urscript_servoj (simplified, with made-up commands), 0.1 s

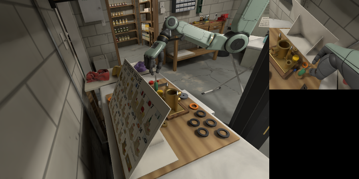R joints 1 4 112 29 -86 -41, 553 105 163, 5 5 -100, 70 71 7, 8, tips 19 36 149, 21 75 150, 8 52 90, -13 48 80. Torso joints 806. Base. Camera 499 752 476, 24 -80 -55, -97 -20 -13
servoj([0.0199, 0.0716, 1.9558, 0.4999, -1.5005, -0.7117])
rq_move(236)
set_thumb([0.019, 0.036, 0.149])
set_index([0.021, 0.075, 0.150])
set_middle([0.008, 0.052, 0.090])
set_ring([-0.013, 0.048, 0.080])
set_torso([0.806])
set_base([0.000, 0.000, 0.0000])

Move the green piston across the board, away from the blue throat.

servoj([0.0041, 0.0490, 1.9373, 0.4899, -1.4539, -0.7111])
set_thumb([0.020, 0.036, 0.149])
set_index([0.021, 0.076, 0.150])
set_middle([0.008, 0.052, 0.089])
set_base([0.000, 0.000, -0.0002])
